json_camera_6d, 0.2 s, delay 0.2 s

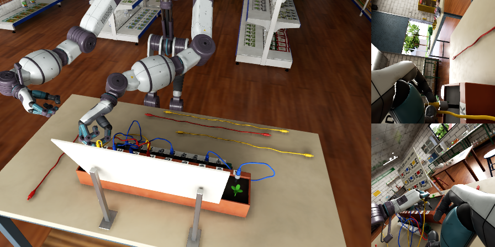R -527 -72 1101, 93 18 34, 14 66 -74, 12, tips 24 35 133, 26 82 135, 9 54 92. L -330 85 982, 23 97 -9, 83 -15 54, 0, tips 21 -41 133, 27 -66 137, 9 -56 79. Base. Camera 861, 4 -75 -66
{"right": {"position": [-0.527, -0.072, 1.101], "rotation": [0.350, -0.731, -0.585, 0.142, 0.659, -0.738], "gripper": 0.012, "thumb": [0.024, 0.035, 0.133], "index": [0.026, 0.082, 0.135], "middle": [0.009, 0.054, 0.092]}, "left": {"position": [-0.330, 0.085, 0.982], "rotation": [-0.507, 0.204, 0.837, 0.830, -0.149, 0.538], "gripper": 0.000, "thumb": [0.021, -0.041, 0.133], "index": [0.027, -0.066, 0.137], "middle": [0.009, -0.056, 0.079]}, "base": [0.000, 0.000, 0.000]}

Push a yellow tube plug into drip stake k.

{"right": {"position": [-0.527, -0.073, 1.101], "rotation": [0.353, -0.728, -0.588, 0.138, 0.662, -0.737], "gripper": 0.012, "thumb": [0.024, 0.035, 0.133], "index": [0.026, 0.080, 0.135], "middle": [0.009, 0.054, 0.092]}, "left": {"position": [-0.330, 0.086, 0.982], "rotation": [-0.509, 0.205, 0.836, 0.829, -0.147, 0.540], "gripper": 0.000, "thumb": [0.026, -0.057, 0.126], "index": [0.031, -0.050, 0.126], "middle": [0.009, -0.056, 0.079]}, "base": [0.000, 0.000, 0.000]}
